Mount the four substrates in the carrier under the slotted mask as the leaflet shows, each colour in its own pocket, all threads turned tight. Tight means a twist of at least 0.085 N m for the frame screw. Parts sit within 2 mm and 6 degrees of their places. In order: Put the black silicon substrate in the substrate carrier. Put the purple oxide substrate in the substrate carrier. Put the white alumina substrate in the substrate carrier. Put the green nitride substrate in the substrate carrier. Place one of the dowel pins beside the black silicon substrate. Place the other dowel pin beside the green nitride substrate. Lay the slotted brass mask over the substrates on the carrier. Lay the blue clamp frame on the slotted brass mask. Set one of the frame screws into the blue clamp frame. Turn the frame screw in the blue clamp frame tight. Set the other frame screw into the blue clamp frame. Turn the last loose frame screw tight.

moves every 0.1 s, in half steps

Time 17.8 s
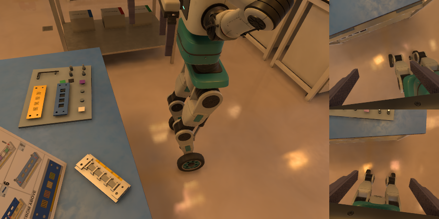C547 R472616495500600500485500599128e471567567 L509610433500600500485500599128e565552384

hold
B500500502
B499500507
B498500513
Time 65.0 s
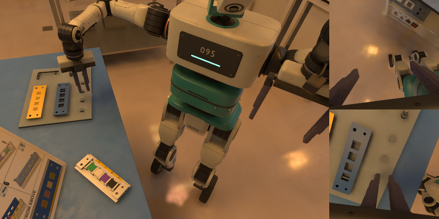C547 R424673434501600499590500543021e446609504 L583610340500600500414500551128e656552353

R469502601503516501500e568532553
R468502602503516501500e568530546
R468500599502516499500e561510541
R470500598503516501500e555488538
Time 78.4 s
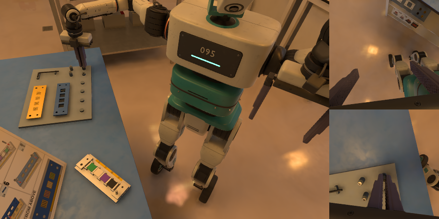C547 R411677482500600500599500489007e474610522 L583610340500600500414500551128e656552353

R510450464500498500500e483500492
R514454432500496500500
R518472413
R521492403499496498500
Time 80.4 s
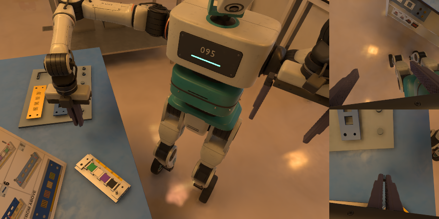C547 R434668378500600501600499503007e424591452 L583610340500600500414500551128e656552353

R524500399498496501500
R522500401498496501500
R522506401498496501500
R520512409497496499500
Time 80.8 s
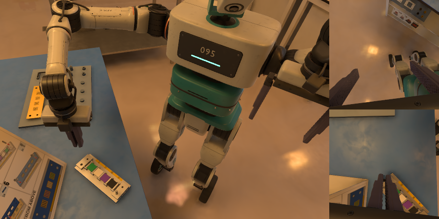C547 R439669356500600501600500506007e427590429 L583610340500600500414500551128e656552353

R514526435
R505534465
R501528487e505504487
R501514497e502496496
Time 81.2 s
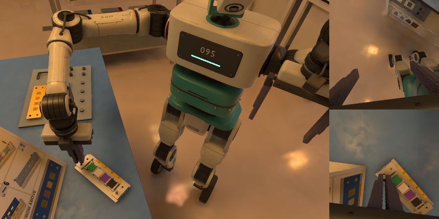C547 R441675346500600500600500507007e430593419 L583610340500600500414500551128e656552353

R500504500
hold
R498500501
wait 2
R500502500
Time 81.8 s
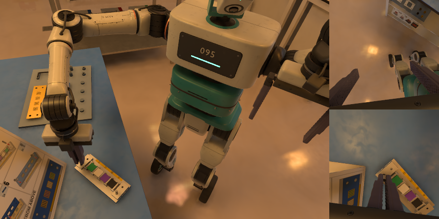C547 R441675346500600500600500507007e430593419 L583610340500600500414500551128e656552353

R498506501
R500510500
R500510500
R500512500
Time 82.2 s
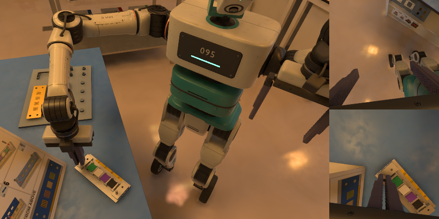C547 R441677346500600500600500507007e430593419 L583610340500600500414500551128e656552353

R500512500
R500510500501500502511
R500508500
hold
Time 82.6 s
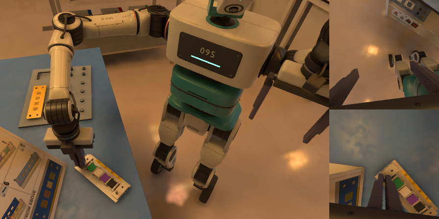C547 R441679346500600500600500507015e431594418 L583610340500600500414500551128e656552353

hold
hold
hold
R498478504
R490460514500498500511
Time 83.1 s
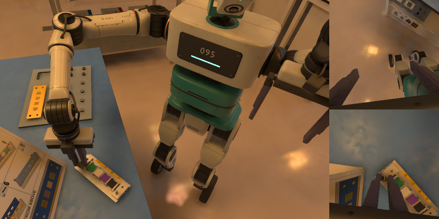C547 R441678347500600500600500507018e430594419 L583610340500600500414500551128e656552353

R471466539
R450482565499496498529
R439492580499494498500
R438498583500494500526
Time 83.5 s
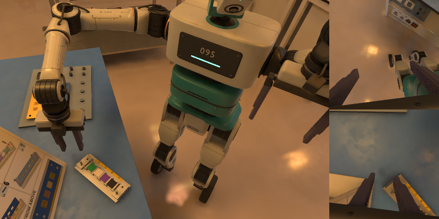C547 R431673359500600499600500510047e426592434 L583610340500600500414500551128e656552353

R437500582503496501500
R434500581502496499503
R433500579500494500500
R431500580e501500569
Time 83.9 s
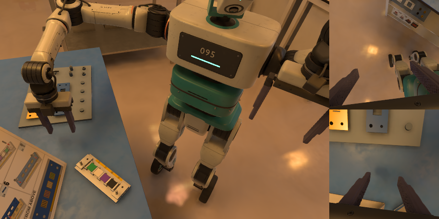C547 R417672377500600499599500514068e424594452 L583610340500600500414500551128e656552353

R433500579502496499500
R432500578502494499500
R429502577
R429502577501496502500
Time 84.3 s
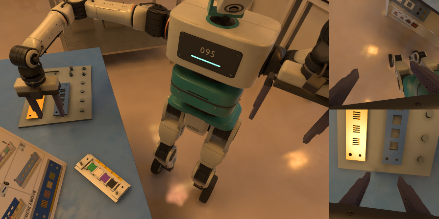C547 R401672395501600499599499517068e425595466 L583610340500600500414500551128e656552353

R428500576501494502500
R427500574500494500500
R427500571500496500500
R431502569501496502500
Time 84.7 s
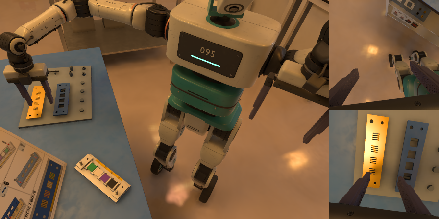C547 R385673411501600499598499521068e427596473 L583610340500600500414500551128e656552353

R445504554501496502500
R460508537
R478508517
R493508504
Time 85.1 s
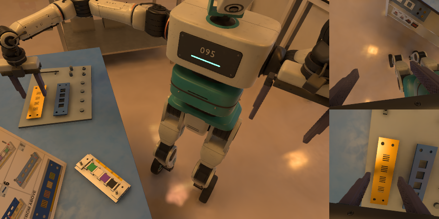C547 R376674420501600499597499523068e427597474 L583610340500600500414500551128e656552353

hold
hold
hold
R499512498
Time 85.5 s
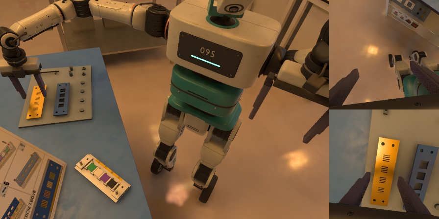C547 R376675420500600500597500523068e427597474 L583610340500600500414500551128e656552353

R497524499501502502500
R498530501
R500528500
R500524500
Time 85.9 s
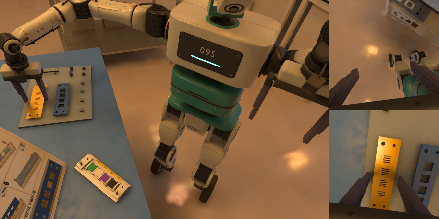C547 R376680420500600500598500522068e427598473 L583610340500600500414500551128e656552353

R500518500
hold
R500502500
R500500500500500500479
hold
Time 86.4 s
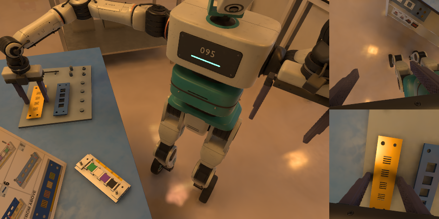C547 R376683420500600500598500522068e427599473 L583610340500600500414500551128e656552353

hold
hold
hold
hold
R500500500500500500493
R500500500500500500504
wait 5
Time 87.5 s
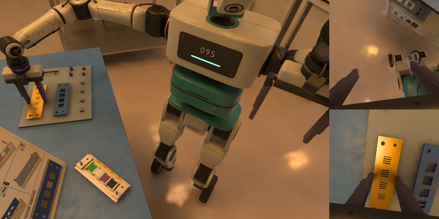C547 R376683420500600500598500522054e427599473 L583610340500600500414500551128e656552353

R502478499e501490504
R505456494e503488508
R529452475500494500500e504490507
R555460456500486500500e502494503
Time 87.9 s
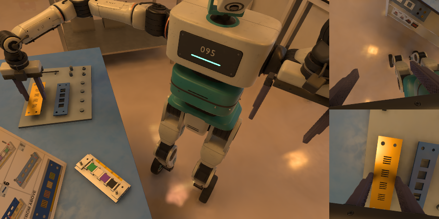C547 R379676418500600500597500524054e427597474 L583610340500600500414500551128e657552353

R570474440500484500500e500494493
R576492434499482498500e496494483
R578500430501482497500
R578500430501482497500
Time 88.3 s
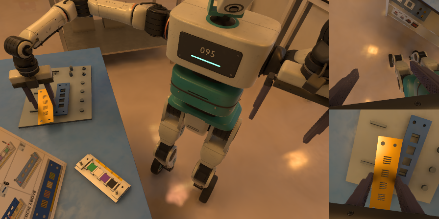C547 R395673404499600500593500536054e426595471 L583610340500600500414500551128e656552353

R578498430499482498500
R578498430497482499500
R577500428500482500500
R574500428500482500500
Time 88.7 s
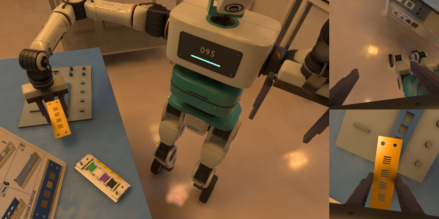C547 R412673388499600500587500549054e424594461 L583610340500600500414500551128e656552353

R573500426499482498500e495488436
R576500427499480498500
R573498426499480498500
R573498426499482498500
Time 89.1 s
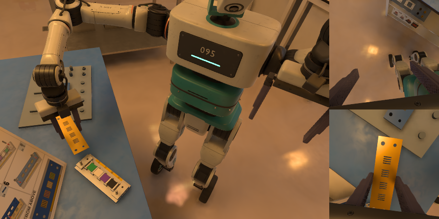C547 R429673372500600500579500562054e424592445 L583610340500600500414500551128e656552353

R572498424500482500500
R572500424500482500500
R571500423497482499500e521494420
R569498424497482499500e527494422
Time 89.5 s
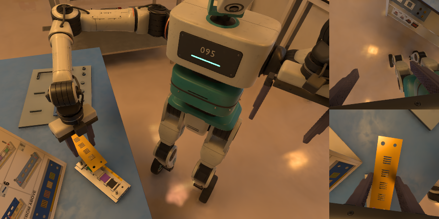C547 R445673355500600500570500572054e428592426 L583610340500600500414500551128e656552353

R568498425500482500500e535496416
R564502427500484500500
R550508442497488499500
R533512463497490499500
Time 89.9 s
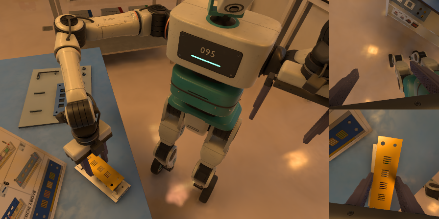C547 R458674339500600500561500580054e435592410 L583610340500600500414500551128e656552353

R515512483
R503510493
hold
hold
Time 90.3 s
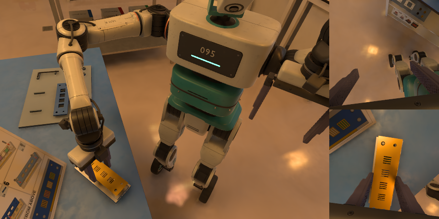C547 R460676337500600500559500581054e437594407 L583610340500600500414500551128e656552353

hold
R501502502
R501506502501500502500
R501512502
R500516500
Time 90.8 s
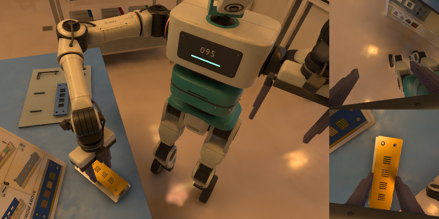C547 R460677337500600500559500581054e437594407 L583610340500600500414500551128e656552353

R500516500
R500514500
R500512500
R500512500
